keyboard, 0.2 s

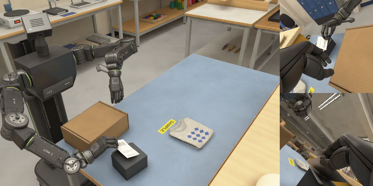R -144 767 784, 73 47 50, 39 -88 26, 0, tips 13 34 104, 18 43 106, 3 43 104, -10 41 102, -23 39 92. L -158 681 991, -9 100 -1, -18 0 98, 14, tips 12 -26 104, 18 -52 106, 3 -53 105, -11 -52 102, -23 -55 91. Base. Camera 882, -2 55 84, 100 4 0

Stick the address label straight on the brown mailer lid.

R> d1 r7 s1
